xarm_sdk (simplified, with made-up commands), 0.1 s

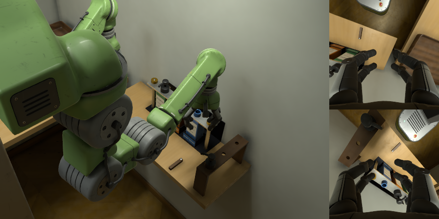R 517 -135 217, 1 0 -100, -71 71 0, 46, tips 19 -31 147, 18 31 146, -18 31 146, -18 -31 147. L 453 280 228, 0 0 -100, -31 95 0, 36, tips 19 26 146, 18 -25 147, -18 -25 147, -18 25 146. Base. Camera -161 -617 1089, 51 49 -71, 73 -69 5
right.set_servo_cartesian([517.4, -135.1, 217.4, -179.9, 0.4, -134.9])
right.set_gripper_position(313)
right.move_thumb(18.8, -31.2, 147.0)
right.move_index(18.4, 31.1, 146.0)
right.move_middle(-18.4, 30.6, 146.3)
right.move_ring(-18.4, -31.1, 146.7)
left.set_servo_cartesian([453.5, 280.2, 228.3, -179.9, 0.2, -162.2])
left.set_gripper_position(240)
left.move_thumb(18.7, 26.1, 146.2)
left.move_index(18.4, -25.5, 146.5)
left.move_middle(-18.4, -25.4, 146.6)
left.move_ring(-18.4, 25.4, 146.3)
base.move(0.0, 0.0, 0.0)

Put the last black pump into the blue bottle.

right.set_servo_cartesian([491.5, -189.6, 206.8, -180.2, -0.1, -148.9])
right.set_gripper_position(311)
right.move_index(18.4, 31.4, 146.0)
right.move_middle(-18.4, 31.2, 146.2)
right.move_ring(-18.4, -31.4, 147.0)
left.set_servo_cartesian([453.5, 280.4, 228.4, -179.9, 0.3, -162.2])
left.set_gripper_position(241)
left.move_thumb(18.8, 26.6, 146.2)
left.move_index(18.4, -26.2, 147.2)
left.move_middle(-18.4, -25.6, 146.5)
left.move_ring(-18.4, 24.9, 146.9)
